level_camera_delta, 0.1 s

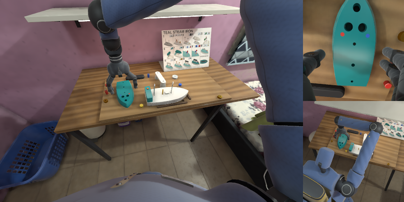R -174 415 482, 0 100 -1, -96 0 -27, 123, tips 0 -73 176, 15 72 178, -15 72 178. Base. Head 3 48. Camera 479, 0 75 67, 100 0 0

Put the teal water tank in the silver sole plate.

R501517500500500500501t500500500i500500500m500500500 B500500500 E500500
